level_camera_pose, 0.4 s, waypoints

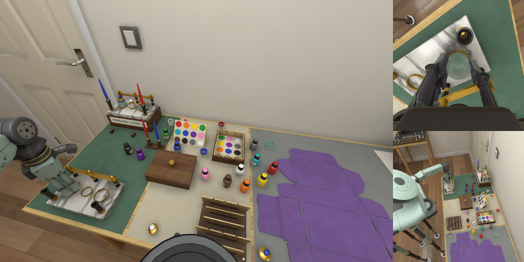R -439 498 271, 0 100 0, -73 0 69, 40. Base. Camera 547, 0 68 73, 100 0 0
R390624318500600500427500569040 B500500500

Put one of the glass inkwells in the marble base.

R390625318500600500427500569034
